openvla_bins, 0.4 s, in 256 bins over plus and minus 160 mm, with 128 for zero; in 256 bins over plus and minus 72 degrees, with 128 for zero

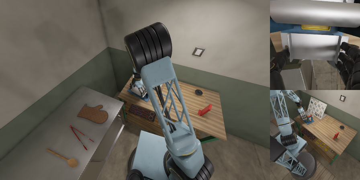R 25 6 956, -1 61 79, 83 45 -34, 131, tips 0 -80 176, 30 74 178, 0 74 178, -30 73 178. Base. Head 17 52. Camera 1767, 1 -62 -79

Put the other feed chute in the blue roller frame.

133 126 134 129 129 127 194 128 128 128 128 128 128 128 128 128 128 128 128 128 128 128 128 128
